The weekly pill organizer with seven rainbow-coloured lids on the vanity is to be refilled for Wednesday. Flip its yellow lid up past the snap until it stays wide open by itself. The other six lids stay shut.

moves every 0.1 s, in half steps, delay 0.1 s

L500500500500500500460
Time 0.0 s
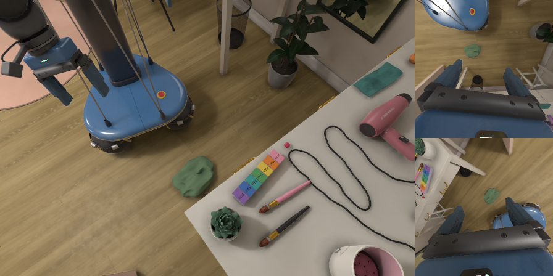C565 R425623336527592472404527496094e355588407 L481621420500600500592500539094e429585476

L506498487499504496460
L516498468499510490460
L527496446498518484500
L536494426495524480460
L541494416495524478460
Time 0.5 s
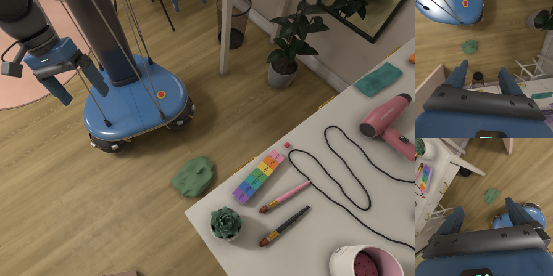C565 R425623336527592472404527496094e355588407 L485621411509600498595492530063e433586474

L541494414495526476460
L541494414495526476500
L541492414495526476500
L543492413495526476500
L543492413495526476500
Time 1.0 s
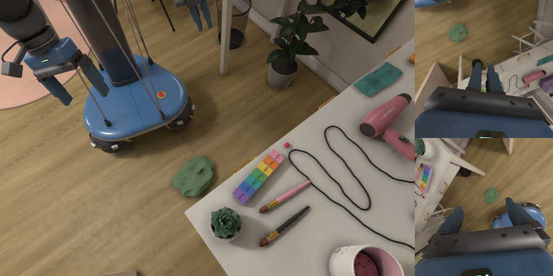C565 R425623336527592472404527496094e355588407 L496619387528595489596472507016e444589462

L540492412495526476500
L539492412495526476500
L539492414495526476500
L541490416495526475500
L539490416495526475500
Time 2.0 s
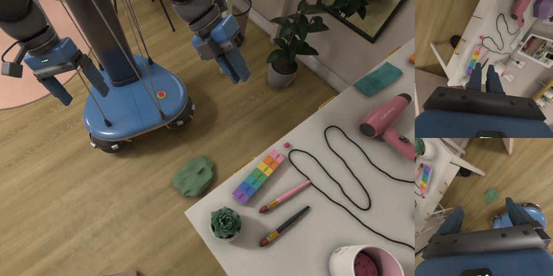C565 R425623336527592472404527496094e355588407 L517615340555574461567433469016e455586437

L530492427497526476500
L529490431495526476500
L526492442495522480500
L521496459496518484500
L513496476497512490500
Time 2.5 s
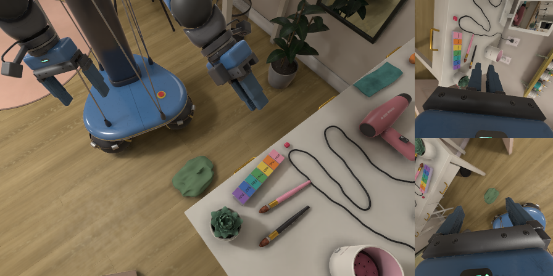C565 R425623336527592472404527496094e355588407 L525613321558560445544420459016e459583427

hold
hold
hold
hold
L500502500
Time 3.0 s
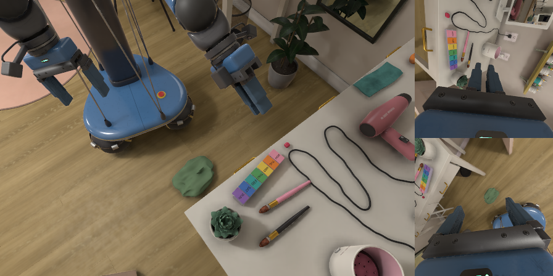C565 R425623336527592472404527496094e355588407 L526613319558558443540418458016e460583426

R500506500e500506500 L500508500e500506500
R500516500e500518500 L500516500e500518500
R500528500e500530500 L500528500e500530500
R500538500e500538500 L500538500e500538500
R500548500e498542502 L500546500e500542500
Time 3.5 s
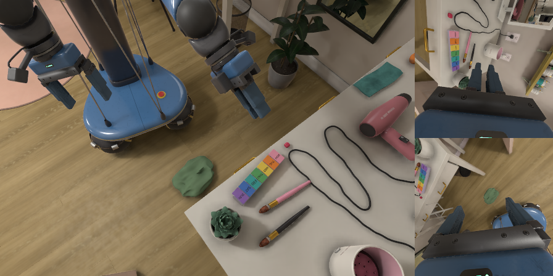C565 R425628336527592472404527496094e355592407 L526618319558558443540419458016e460586426

R500554500e498542502 L500552500e500542500
R500546500e498540502 L500546500e500540500
R500536502e500540500 L498536500e500540500
R498536502e500540500 L498536500e500540500
R498540500e500540500 L500540500e500540500
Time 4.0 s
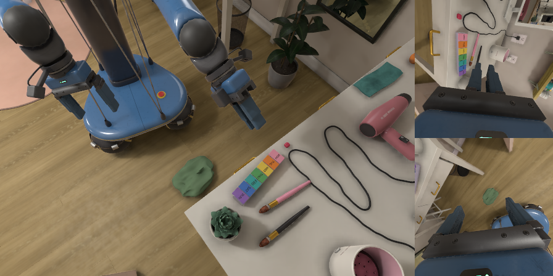C565 R425640336527592472404527496094e354603408 L526630319558558443540419458016e460597426

R500542500e500540500 L500542500e500540500
R500538500e500540500 L500538500e500540500
R500538500e500540500 L500538500e500540500
R500538500e500540500 L500538502e500540500
R500538500e500540500 L500538502e500540500
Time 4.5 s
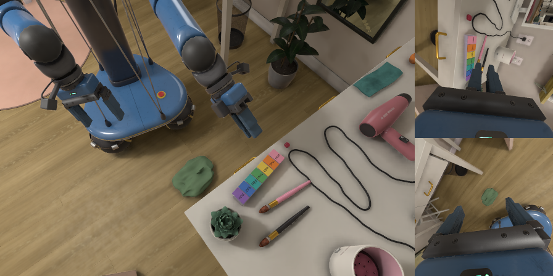C565 R425652336527592472404527496094e354614408 L526642319558558443540419458016e460609426

R500536500e500540500 L500538500e500540500
R500538500e500540500 L500538500e500540500
R500540500e500540500 L500540500e500540500
R500540500e500540500 L500540500e500540500
R500538500e500540500 L500536500e500540500
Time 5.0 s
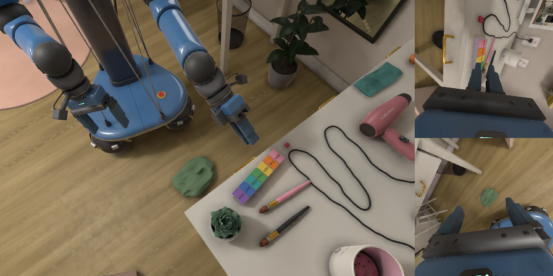C565 R425663336527592472404527496094e354625408 L526653319558558443540419458016e460620426

R500530500e502540498 L500528500e500540500
R500518500e502532498 L500518500e500532500
hold
R500500502
hold
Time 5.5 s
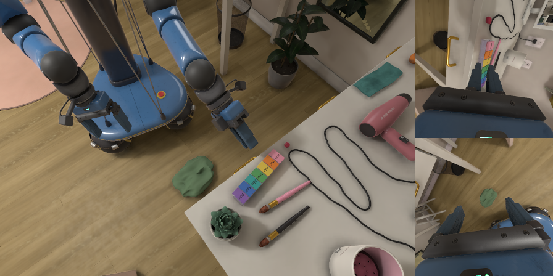C565 R425668336527592472404527496094e355634407 L526658319558558443540418458016e460628426

hold
hold
L507518493494500497500
L514532486485498492500
L524534481476498489500
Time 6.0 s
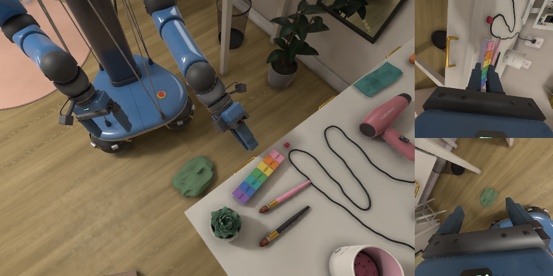C565 R425668336527592472404527496094e355634407 L527661318559555441539416461016e460628426

L525530476472498490500
L525522476477500493500
L523512477485500494500
L520502481
L514502486498500500500
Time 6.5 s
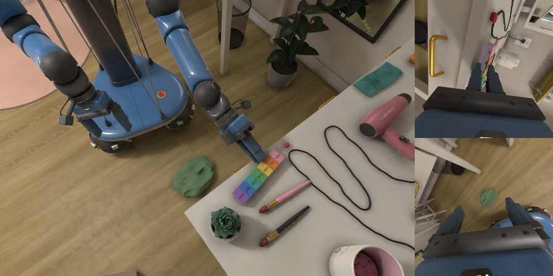C565 R425668336527592472404527496094e355634407 L533667312563538433533408478016e463626422

L509502491495500509500
R500500500 L502508498490500515500
L500506500485500522500
L500508500483500526500
L500510502483500526500
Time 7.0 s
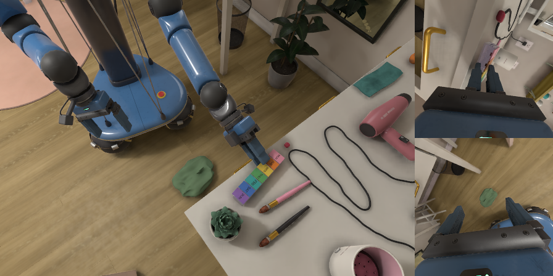C565 R425668336527592472404527496094e355634407 L535667310558539429544411487017e465625420

L500510502484500528500
L500510502484500528500
L500512502484500528500
L500512502486500530500
L503514504486500532500
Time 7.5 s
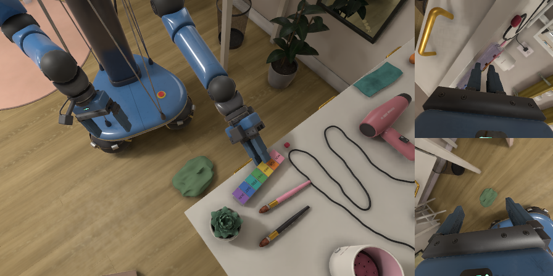C565 R425668336527592472404527496094e355634407 L535666310548539421564423501017e467625423

L502514502488498534500
L502514502493496537505
L502516502495492541500
L500516502495488541508
L500516502495486539500
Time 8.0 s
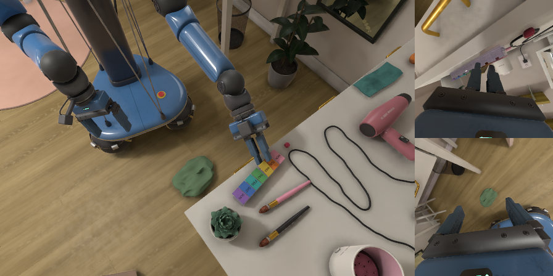C565 R425668336527592472404527496094e355634407 L535665310538543418584448512024e469625423

L502512500495486537503
L500514500493484537500
L502512500493482537500
L502514500495480535500
L500514500494478533500
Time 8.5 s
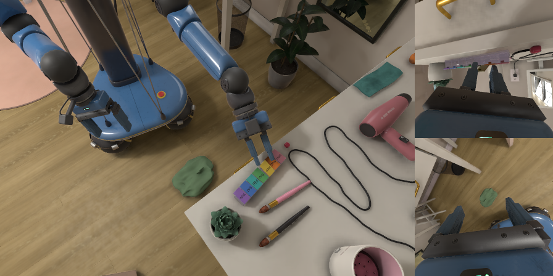C565 R425668336527592472404527495094e355634407 L535664309536548420593478529029e470624422

L500514498494476531500
L501514496496472529503
L505516495504470526500
L507518493513472524500
L505518493518472526500
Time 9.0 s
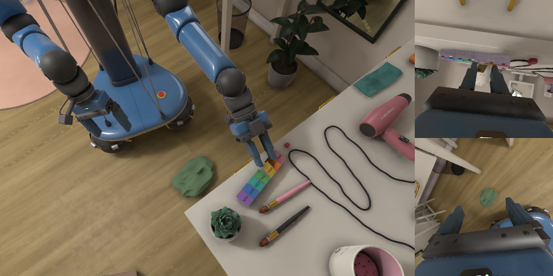C565 R425668336527592472404527496094e355634407 L536663308542554427586502551032e470623420

L505518495518472526500
L505518495516472526500
L508518497513470524506
L508516497509466523500
L508516497507466523500
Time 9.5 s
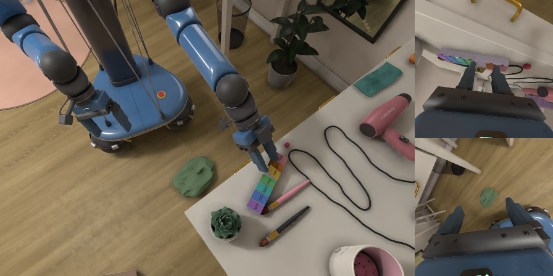C565 R425668336527592472404527496094e355634407 L538663307546571447568511573038e473616409

L508518499509468525500
L506518499511472525500
L500518502510482517500
hold
hold
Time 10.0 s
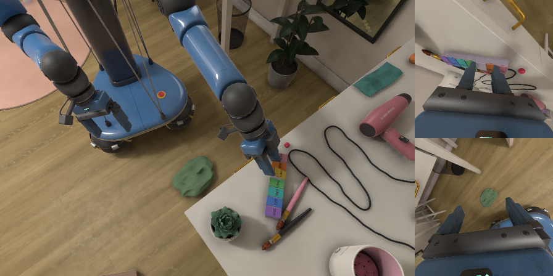C565 R425668336527592472404527496094e355634407 L540663305545581462548515587038e477606398

hold
hold
hold
hold
hold
